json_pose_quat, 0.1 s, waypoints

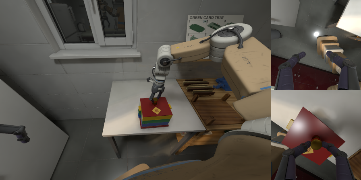R 412 -340 998, 0 0 -100, 25 -97 0, 26, tips 0 -20 145, 0 22 146. L 341 264 1166, 0 0 -100, 0 -100 0, 59, tips 0 38 146, 0 -38 146. Base. Head -26 43. Camera 92 -36 1480, 66 -32 -68, -44 -90 0
{"right": {"position": [0.412, -0.340, 0.998], "rotation": [0.000, 0.992, 0.126, -0.001], "gripper": 0.026, "thumb": [0.000, -0.020, 0.145], "index": [0.000, 0.022, 0.146]}, "left": {"position": [0.341, 0.264, 1.166], "rotation": [0.001, -1.000, 0.000, 0.001], "gripper": 0.059, "thumb": [0.000, 0.038, 0.146], "index": [0.000, -0.038, 0.146]}, "base": [0.000, 0.000, 0.000], "head": [-0.450, 0.750]}

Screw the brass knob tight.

{"right": {"rotation": [-0.001, 0.948, -0.318, -0.003], "gripper": 0.011, "thumb": [0.000, 0.009, 0.130], "index": [0.000, -0.023, 0.119]}, "left": {"thumb": [0.000, 0.039, 0.146], "index": [0.000, -0.038, 0.147]}, "base": [0.000, 0.000, -0.001], "head": [-0.442, 0.756]}
